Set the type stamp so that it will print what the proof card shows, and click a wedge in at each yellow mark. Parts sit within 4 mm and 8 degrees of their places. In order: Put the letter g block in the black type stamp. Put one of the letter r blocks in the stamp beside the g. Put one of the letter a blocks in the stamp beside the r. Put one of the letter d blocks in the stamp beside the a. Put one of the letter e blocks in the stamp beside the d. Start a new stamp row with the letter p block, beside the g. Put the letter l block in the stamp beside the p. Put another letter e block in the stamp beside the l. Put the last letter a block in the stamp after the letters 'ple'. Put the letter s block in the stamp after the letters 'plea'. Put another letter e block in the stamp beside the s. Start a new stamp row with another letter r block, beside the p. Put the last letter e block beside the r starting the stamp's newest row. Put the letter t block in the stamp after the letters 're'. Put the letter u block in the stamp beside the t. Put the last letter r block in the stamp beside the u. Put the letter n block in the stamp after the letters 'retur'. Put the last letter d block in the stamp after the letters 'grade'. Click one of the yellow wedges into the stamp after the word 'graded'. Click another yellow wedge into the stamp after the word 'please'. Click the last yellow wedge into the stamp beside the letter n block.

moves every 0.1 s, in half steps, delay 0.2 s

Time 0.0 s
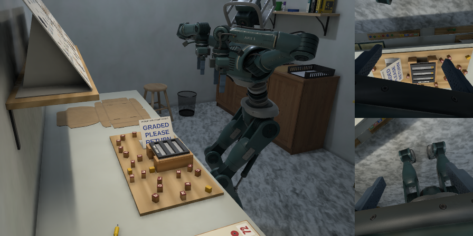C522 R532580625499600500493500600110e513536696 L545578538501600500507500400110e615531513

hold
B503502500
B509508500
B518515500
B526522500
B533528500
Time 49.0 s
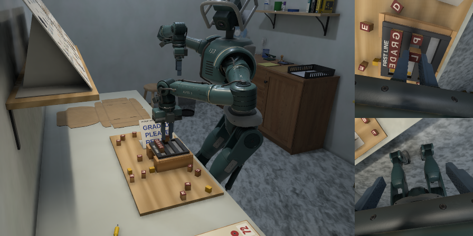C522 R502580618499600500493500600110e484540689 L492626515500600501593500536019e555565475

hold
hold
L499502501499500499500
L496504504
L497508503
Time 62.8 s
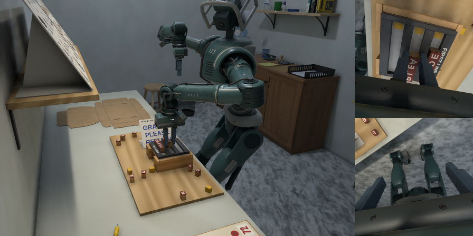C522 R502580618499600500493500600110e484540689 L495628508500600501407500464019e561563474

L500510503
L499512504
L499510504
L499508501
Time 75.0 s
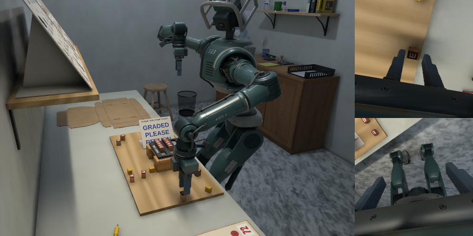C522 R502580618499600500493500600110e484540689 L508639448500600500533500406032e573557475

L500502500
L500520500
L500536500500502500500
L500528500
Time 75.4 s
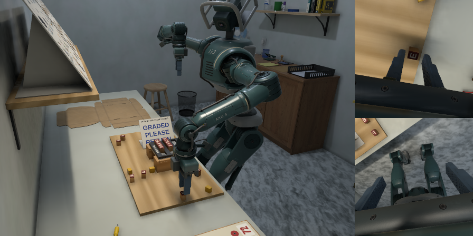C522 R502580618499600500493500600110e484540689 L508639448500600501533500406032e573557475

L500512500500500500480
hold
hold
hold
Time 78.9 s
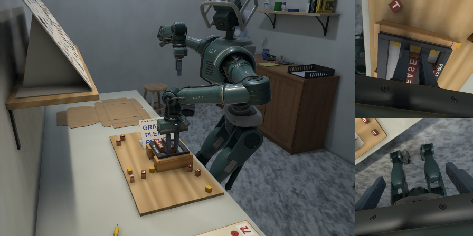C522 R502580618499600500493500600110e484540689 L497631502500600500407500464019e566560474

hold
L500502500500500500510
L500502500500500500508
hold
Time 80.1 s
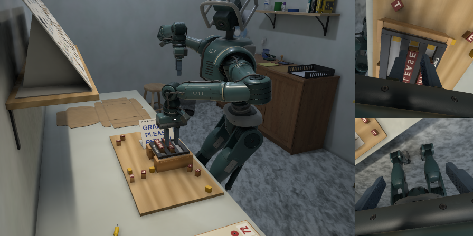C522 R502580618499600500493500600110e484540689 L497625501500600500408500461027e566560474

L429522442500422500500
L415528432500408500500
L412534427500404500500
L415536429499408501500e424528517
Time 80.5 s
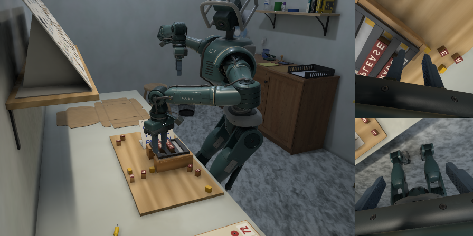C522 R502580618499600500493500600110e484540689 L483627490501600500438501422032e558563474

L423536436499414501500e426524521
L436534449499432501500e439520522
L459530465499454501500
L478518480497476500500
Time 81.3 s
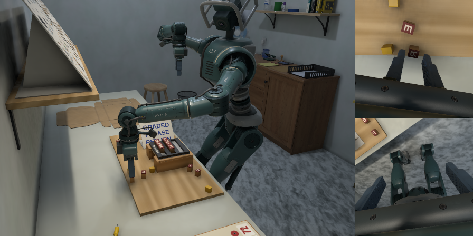C522 R502580618499600500493500600110e484539689 L461639472501600500517500401032e534572481

hold
L500520500500502500500
L500536500500504500500
L500530500
L500512500500502500480
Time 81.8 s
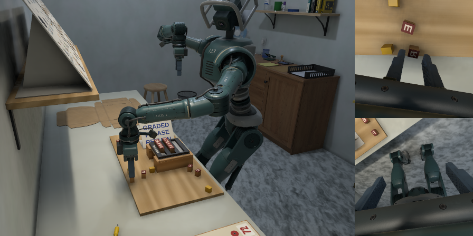C522 R502580618499600500493500600110e484539689 L461640472501600500517500401032e535573481

hold
hold
hold
hold
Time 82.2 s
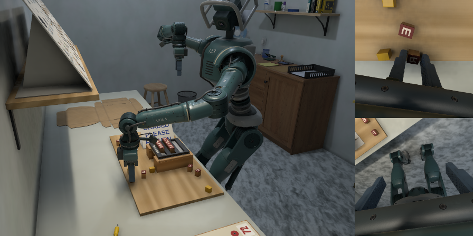C522 R502580618499600500493500600110e484539689 L461644472501600500515500401022e534574481

hold
L500498500
L502484504500496500490
L506468508500492500500
L518458522500478500500
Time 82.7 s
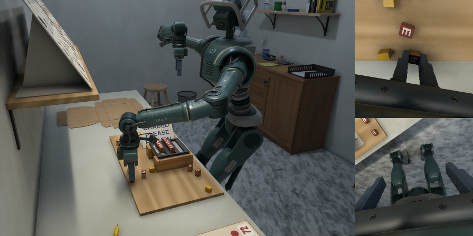C522 R502580618499600500493500600110e484539689 L461644472501600500515500401019e534574481

L530452539500460500500
L543448559500440500500
L552448573501428501500
L558452579501420501500
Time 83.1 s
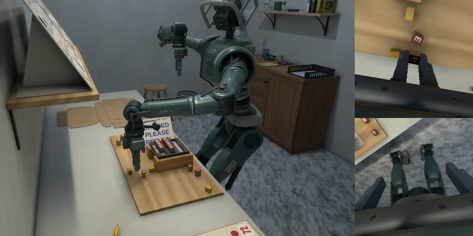C522 R502580618499600500493500600110e484539689 L466634479500600499538499407019e539571479

L561456581501418499500
L560462583501418499500
L560468583501416499500
L560478583503416500500
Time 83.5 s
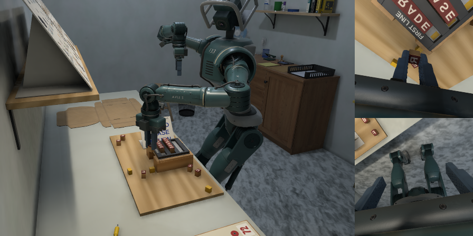C522 R502580618499600500493500600110e484540689 L479624496500600499583499445019e550566476

L560486580503420500500
L555496576501424499500
L548508566501432499500
L534520548501450499500
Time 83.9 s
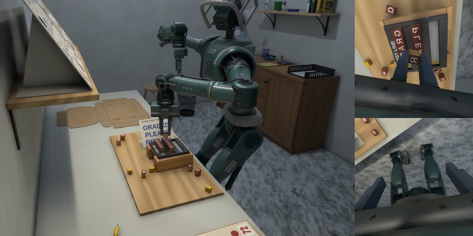C522 R502580618499600500493500600110e484540689 L492619514500600500600500504019e556564475

L521528530500468500500
L510534515
L502534504501496501500
L500522500
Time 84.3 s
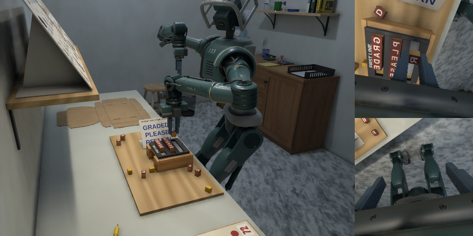C522 R502580618499600500493500600110e484539689 L499624523501600499593500536019e556564475

L499506499500500500500
hold
hold
L499502504
L497504506
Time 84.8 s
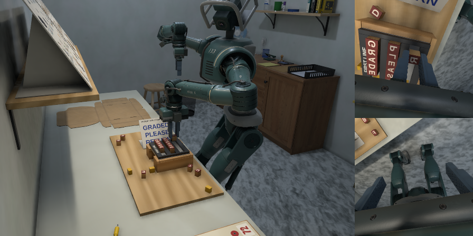C522 R502580618499600500493500600110e484539689 L499627523501600500593500536019e556565475

L499508504
L499510501
L499512501
L499512501
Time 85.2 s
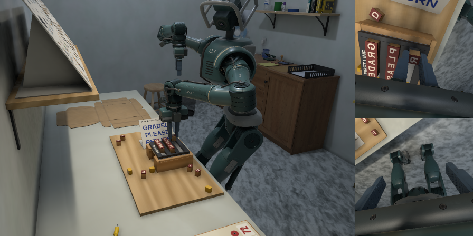C522 R502580618499600500493500600110e484539689 L499628524501600500593499536019e555566475

L499508504e496496499
L499506504
hold
hold
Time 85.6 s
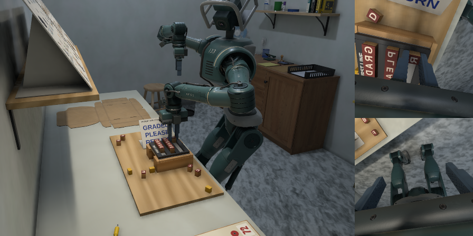C522 R502580618499600500493500600110e484539689 L499631525501600500593499536019e554566475

L500502500501502499510
L500502500501502499508
L500502500500500500500
L501500501
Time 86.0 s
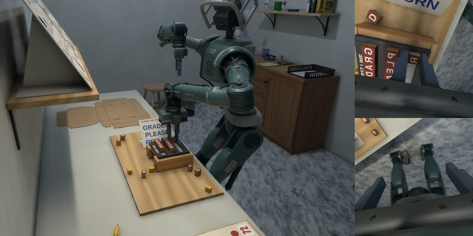C522 R502580618499600500493500600110e484539689 L498631525501600500593499536026e554566475

L501496501
L500480500
L499464499
L497458497500502500500
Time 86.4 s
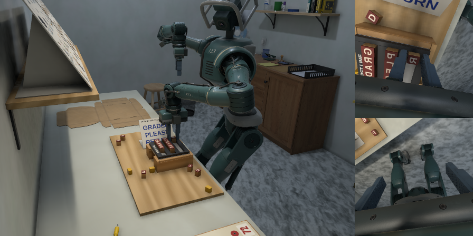C522 R502580618499600500493500600110e484539689 L499630525501600500593499536027e554566475

L494462492500510500505
L485476475500530500500
L473488456500550500500
L461498436500572500500
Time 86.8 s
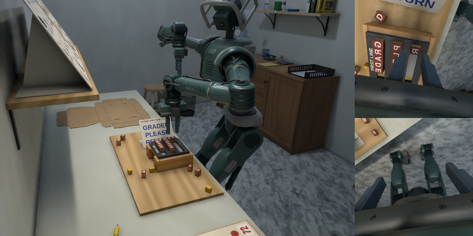C522 R502580618499600500493500600110e484539689 L497622524501600500595499530032e554564475

L455508422500588500500
L453518418500596500500
L449524417500600500500
L447532416500602500500
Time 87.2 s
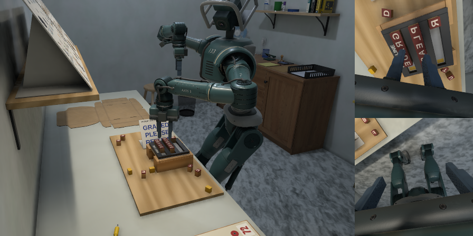C522 R502580618499600500493500600110e484539689 L489623509501600500596499474032e555564475

L449536414499600501500
L450540418499596501500
L455542425500590500500e465514508
L464542442500572500500e468510508
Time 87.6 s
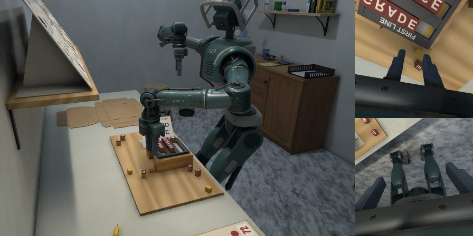C522 R502580618499600500493500600110e484539689 L477630490501600501552500415032e551567475

L477536463499546501500
L489524482499524501500
hold
hold
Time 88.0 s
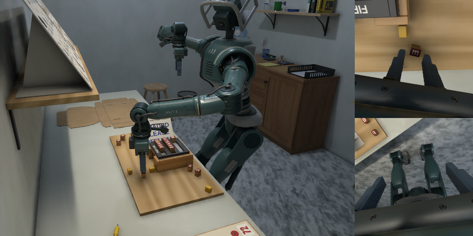C522 R502580618499600500493500600110e484540689 L471638479501600501509501400032e544569477

L499500501
hold
L500506500
L500524500
L500536500
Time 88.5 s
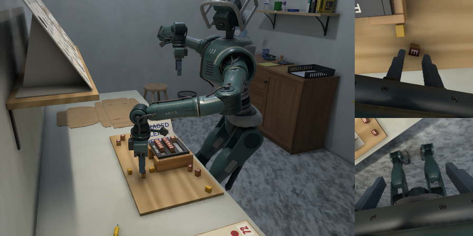C522 R502580618499600500493500600110e484540689 L470639479501600500507500400032e544570477

L500524500
L500508500499500501480
hold
hold
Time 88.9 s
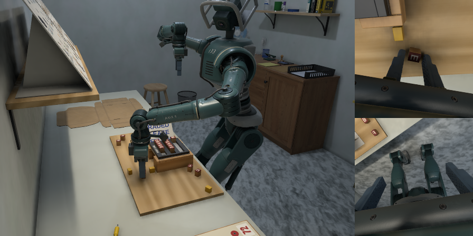C522 R502580618499600500493500600110e484540689 L470644479501600501507501400032e543571478

hold
L500496500
L501480501500496500500
L507460510500488500490
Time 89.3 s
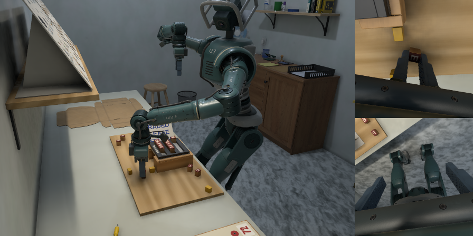C522 R502580618499600500493500600110e484540689 L470644479500600500507500400019e543571478

L519438526500468500500
L531426543500444500500
L545426558501422499500
L554430572501404499500
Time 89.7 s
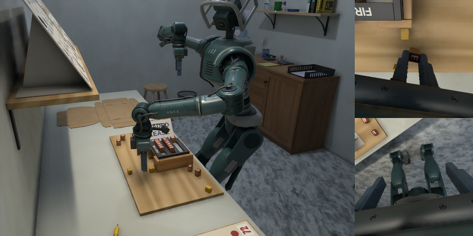C522 R502580618499600500493500600110e484540689 L472636481500600500519500402019e546569477

L557444577501396499500
L558460579500396500500
L558478576501398499500
L556492574503400500500
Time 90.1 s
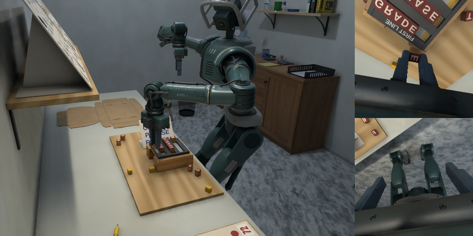C522 R502580618499600500493500600110e484540689 L483621496500600499577499436019e555564475

L554506572503406500500
L546516562500416500500
L533526544500438500500
L519532526501464499500
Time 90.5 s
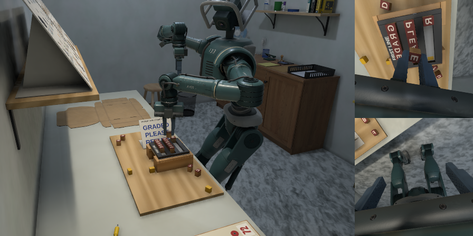C522 R502580618499600500493500600110e484540689 L496619512500600500600500505019e560562474

L509536511501484499500
L503534503
L500518500
hold
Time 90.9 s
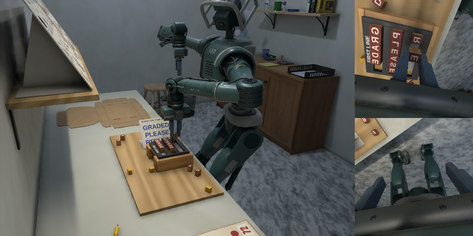C522 R502580618499600500493500600110e484540689 L501625519501600500593499536019e560563474

L500500500
hold
L500500500500498500500
L497502503
L496506504
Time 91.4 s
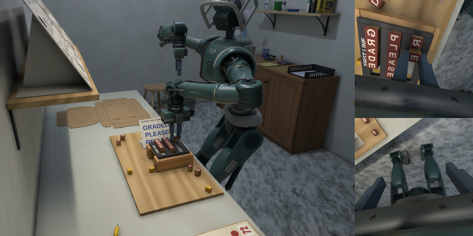C522 R502580618499600500493500600110e484540689 L501627519501600500593499536019e560563474

L497510503
L500510503
L500510503501500501500
L500512503
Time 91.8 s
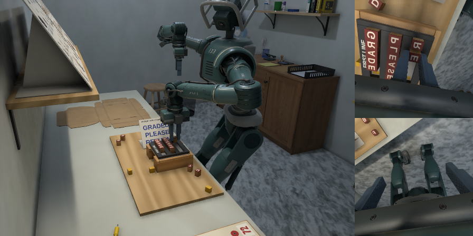C522 R502580618499600500493500600110e484540689 L500629520501600500593499537019e559564474

L499510501
L497506503
L499504501
hold
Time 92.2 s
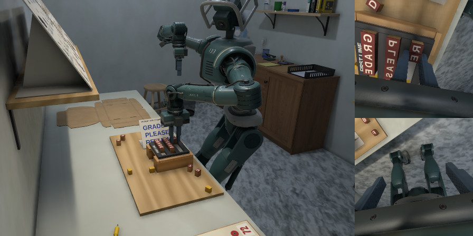C522 R502580618499600500493500600110e484540689 L500631520501600501593499537019e559564474

L499502501500500500500
hold
hold
L500500500
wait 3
L500500500500500500510
L500500500500500500508
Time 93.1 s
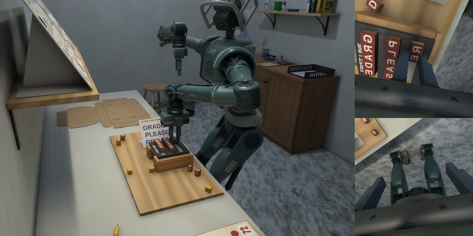C522 R502580618499600500493500600110e484540689 L500631520501600500593499537019e559564475

hold
hold
L500498500
L500482500500504500500
L501460499500508500500
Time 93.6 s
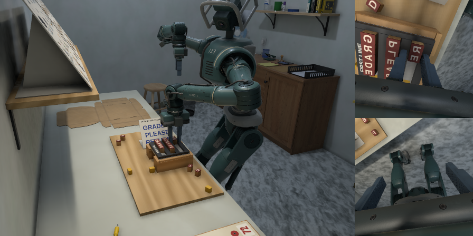C522 R502580618499600500493500600110e484540689 L500631520501600500593499537027e559564475

L505434488500528500500
L512416476500550500505
L519420465500576500500
L524438457500596500500
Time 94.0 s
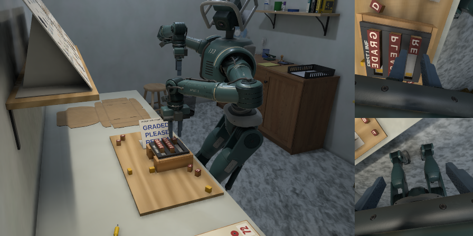C522 R502580618499600500493500600110e484540689 L501623519500600500596499527027e561562474

L525458452500604500500
L527476451499608499500
L525496452499610499500
L525512452500610500500e547486511
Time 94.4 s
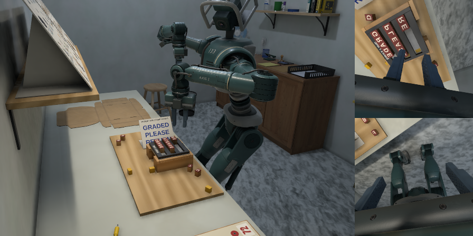C522 R502580618499600500493500600110e484540689 L505608510500600500592500461032e572556475

L525530450500608500500
L525546450499608499500
L525562455499602499500
L521576460500594500500
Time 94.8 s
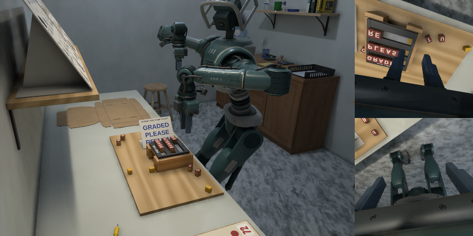C522 R502580618499600500493500600110e484540689 L511610499500600501533501406032e583552477

L516586468500570500500
L509590481500542500500
L504574493499520501500
L501550499
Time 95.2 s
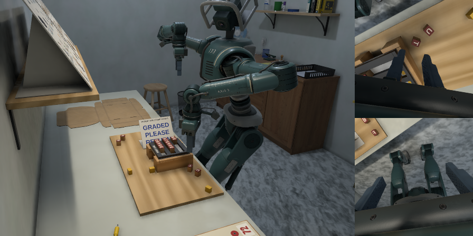C522 R502580618499600500493500600110e484540689 L516627491501600501468501405032e586549478

L501524501
hold
L500500500
hold
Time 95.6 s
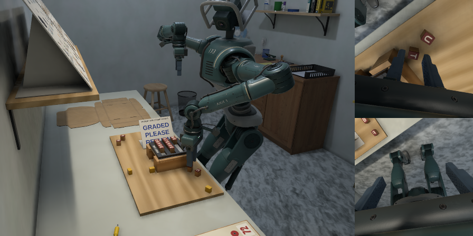C522 R502580618499600500493500600110e484540689 L516639490500600501459501409032e583550477

L500502500
L500518500
L500534500501502499500
L497528500
L500514500500500500480
